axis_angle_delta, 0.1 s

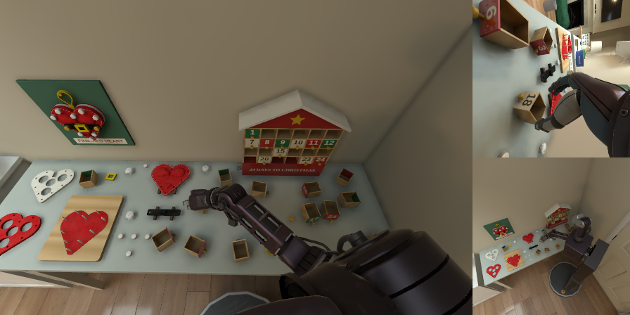R 476 -70 849, 55 -13 -82, 23 97 0, 60, tips 12 3 105, 20 75 106, 5 76 105, -8 34 56, -18 33 50. Base. Head -26 52. Camera 118 -35 1520, 56 -27 -78, -44 -90 0

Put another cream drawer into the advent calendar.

position: 0.0 0.0 -2.3; gripper: 5.8; thumb: 0.0 0.1 0.0; index: 0.0 -0.2 0.0; middle: 0.0 -0.2 0.0; ring: 0.0 0.0 0.0; little: 0.0 0.0 0.0
base: 0.0 0.0 0.0
head: 0.1 -0.1
